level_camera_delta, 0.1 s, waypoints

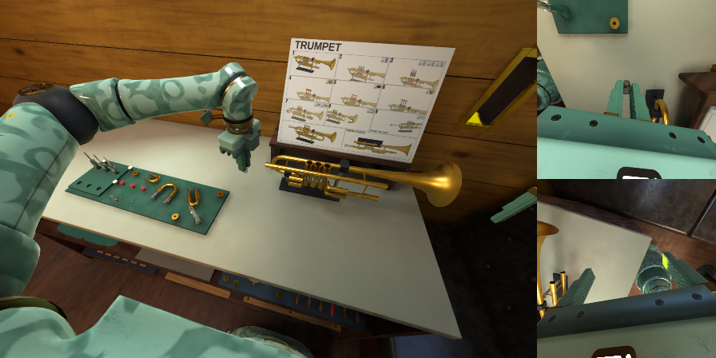R 423 284 110, 0 100 -1, 26 -1 -97, 110. L -69 367 384, 0 100 0, 51 1 86, 12. Base. Head 15 48. Camera 525, 0 74 67, 100 0 0

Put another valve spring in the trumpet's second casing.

R500500500499500500500 L564481501499502500497 B500500500 E499500
